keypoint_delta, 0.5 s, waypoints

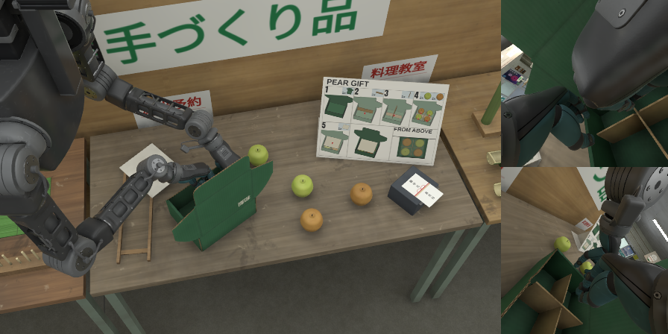R -189 1398 903, 35 92 -19, 80 -19 57, 0, tips 14 41 124, 24 48 125, 7 51 125, -10 40 63. L -112 1418 955, 13 99 4, -73 7 68, 30, tips 15 -24 125, 24 -70 125, 6 -70 126, -10 -40 66. Base. Camera 2349, -3 82 57, 100 4 0

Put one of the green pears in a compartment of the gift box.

R500500500t500503499i501502500m500498499r500500500 L588484564349468512491526513t500534499i500467500m500467500r500500499 B500500500
